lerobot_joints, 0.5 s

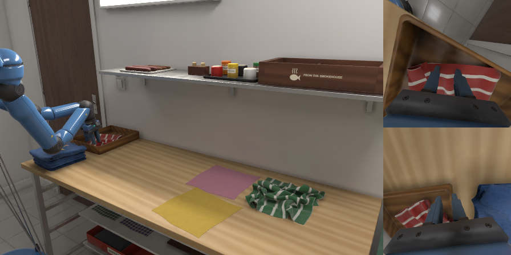R joints -14 24 96 -4 -110 -75, 580 -108 88, 18 -2 -98, -98 4 -18, 24. L joints -12 48 44 -1 -91 -63, 686 88 39, 3 1 -100, 96 26 3, 35. Torso joints 658. Base. Camera -595 -1553 724, 80 52 -30, 54 -84 -2
{"right_j1.pos": -13.7, "right_j2.pos": 23.6, "right_j3.pos": 95.9, "right_j4.pos": -3.7, "right_j5.pos": -109.7, "right_j6.pos": -75.4, "right_grip.pos": 26, "left_j1.pos": -12.2, "left_j2.pos": 48.0, "left_j3.pos": 44.5, "left_j4.pos": -0.8, "left_j5.pos": -91.0, "left_j6.pos": -62.6, "left_grip.pos": 37, "t1.pos": 657.6, "forward.pos": 0.0, "left.pos": 0.0, "turn_left.pos": 0.0}

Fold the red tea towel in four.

{"right_j1.pos": -13.7, "right_j2.pos": 23.6, "right_j3.pos": 95.9, "right_j4.pos": -3.7, "right_j5.pos": -109.7, "right_j6.pos": -75.4, "right_grip.pos": 26, "left_j1.pos": -11.8, "left_j2.pos": 51.9, "left_j3.pos": 33.7, "left_j4.pos": 0.2, "left_j5.pos": -86.0, "left_j6.pos": -56.2, "left_grip.pos": 37, "t1.pos": 657.6, "forward.pos": -0.1, "left.pos": -0.1, "turn_left.pos": 0.0}
